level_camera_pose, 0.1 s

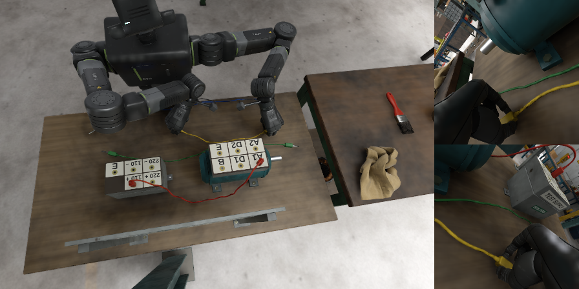R -111 852 389, -16 98 8, -44 0 -90, 4, tips 15 32 124, 16 58 125, 7 43 71, -10 41 63, -21 40 57. L 271 852 393, 16 98 8, -42 0 91, 3, tips 15 -33 124, 16 -58 126, 7 -44 71, -10 -40 63, -21 -39 57. Base. Camera 1647, 6 93 36, 100 -6 0
R472713347484598508456500410004t500500500i500500500m500500500r500500500l500500500 L568713348516598508458500591003t500500500i500500500m500500500r500500500l500500500 B500500500

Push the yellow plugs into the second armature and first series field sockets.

R472713347484598508456500410000t501514496i502488496m500500497r500500498l501500498 L568713348516598507458500591000t501487496i502514495m500500498r500500499l501500499
